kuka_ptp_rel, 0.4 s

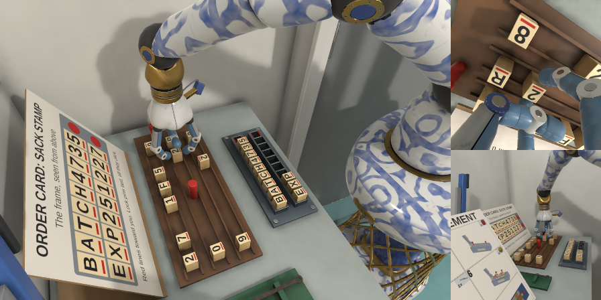R joints 3 51 -41 88 38 55 -144, 517 -265 41, 1 -1 -100, 4 100 -1, 36, tips 0 29 102, 21 12 147, -21 12 147. Torso joints 550. Base. Camera 627 233 568, -29 -62 -73, -91 42 1

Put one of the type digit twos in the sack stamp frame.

GRIP(28.4)
SET_index({index_x -4.1, index_y -3.1, index_z 0.0})
SET_middle({middle_x 5.5, middle_y -3.5, middle_z 0.0})
